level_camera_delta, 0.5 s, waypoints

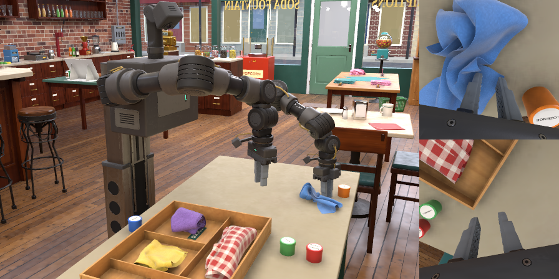R 165 485 1265, 0 100 0, -38 0 93, 28. L 455 639 1502, 5 100 -6, 80 0 60, 22. Base. Camera 657, 0 26 96, 100 0 0

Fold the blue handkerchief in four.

R500500500 L503500503500509501500 B500500500
